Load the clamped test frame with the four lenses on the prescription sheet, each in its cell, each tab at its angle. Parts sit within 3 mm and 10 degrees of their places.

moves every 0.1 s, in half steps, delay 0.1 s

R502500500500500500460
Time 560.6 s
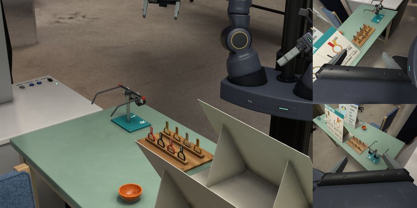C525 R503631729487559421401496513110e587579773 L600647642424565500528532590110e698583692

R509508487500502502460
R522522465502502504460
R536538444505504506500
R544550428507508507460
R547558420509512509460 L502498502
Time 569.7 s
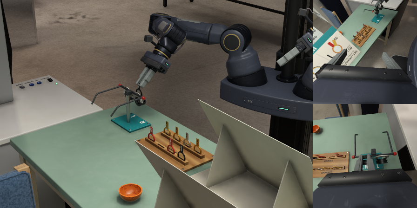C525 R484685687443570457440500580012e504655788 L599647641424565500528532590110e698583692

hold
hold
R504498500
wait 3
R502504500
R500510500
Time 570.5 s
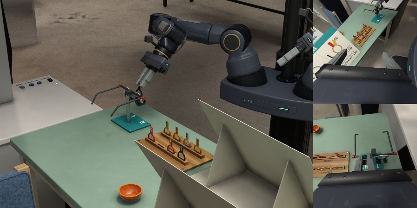C525 R484685687443570457440500580012e504655788 L599647641424565500528532590110e698583692

R500512500
R500514500
R502514500
R502514502
R502514502
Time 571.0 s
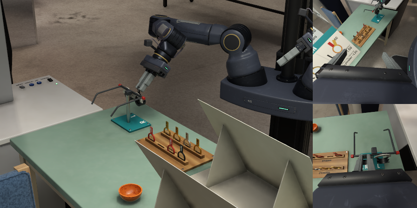C525 R483689686443570457440500580012e504657788 L599647641424565500528532590110e698583692

R502512502
R502508502
hold
hold
R502498500500500500518
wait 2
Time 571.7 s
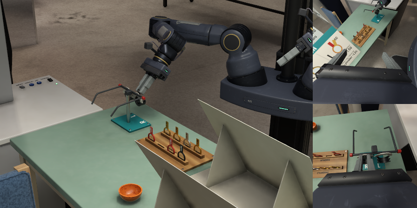C525 R483691686443570457440500580012e504658788 L599647641424565500528532590110e698583692

hold
hold
hold
R504496504
R515484510
R528470515e505484509
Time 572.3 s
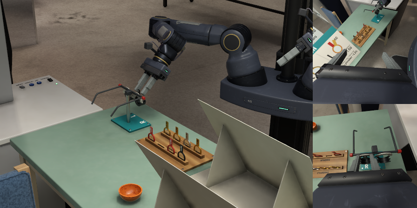C525 R484691686443570457440500580030e504658788 L599647641424565500528532590110e698583692

R545464505e497482494
R557470485
R555490451
R550514426
R542530411e466510381
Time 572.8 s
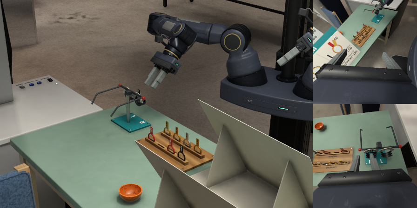C525 R494685684443570457440500580030e502653782 L600647642424565500528532590110e698582692

R534536412e475522386
R526542410e485528387
R516546414e493532400
R501552421
R488558429500500498500
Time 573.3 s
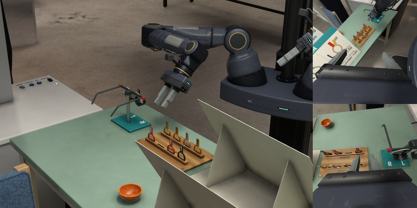C525 R502695661443570458440500580030e497658753 L599647641424565500528532590110e698583692

R476556446
R470548465
R472534481
R479524488
R489510493
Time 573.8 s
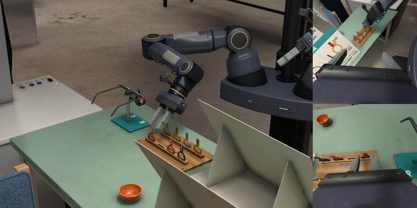C525 R497709648444571458440500580030e497666743 L600647641424565500528532590110e698583692

hold
R502498502
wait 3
R502498500500500500470
hold
hold
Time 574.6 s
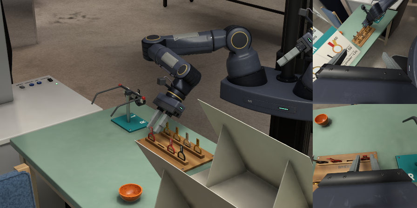C525 R495710647444571458440500580030e497667743 L600647641424565500528532590110e698583692

hold
hold
hold
hold
hold
R500478502
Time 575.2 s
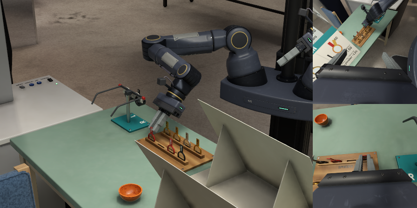C525 R495710647444571458440500580012e497667743 L600647641424565500528532590110e698583692

R500454502e498482502
R502428502
R501414506
R500398514
R497396529e501446524
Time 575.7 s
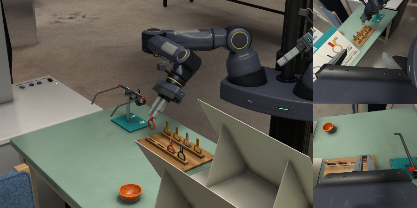C525 R495695647444571458440500580012e497659744 L600647641424565500528532590110e698583692

R494400551e503448544
R490414572e504456568
R488440590500500502500e506472590
R488462602
R483482611
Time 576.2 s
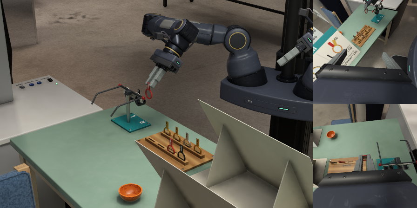C525 R493674664443571457440500580012e498647758 L600647641424565500528532590110e698583692

R479490613e528508620
R469494612e534524623
R458496606e541530612
R441508585e538538588
R431524568
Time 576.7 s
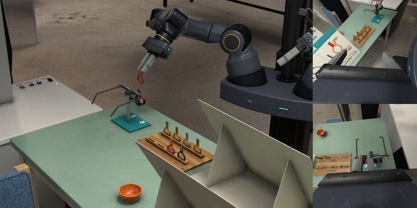C525 R484672692444571458440500580012e505650789 L599647641424565500528532590110e698583692

R446544542
R470558522
R491556507
R500540502
R504520502
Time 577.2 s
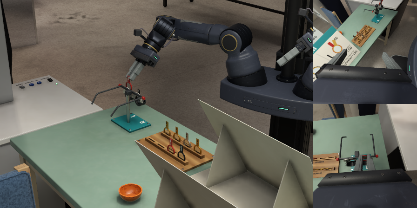C525 R474684700443571458440500580012e511660800 L599647641424565500528532590110e698583692

hold
hold
hold
R502502500
R500506500500500498500
R500510500e500514498
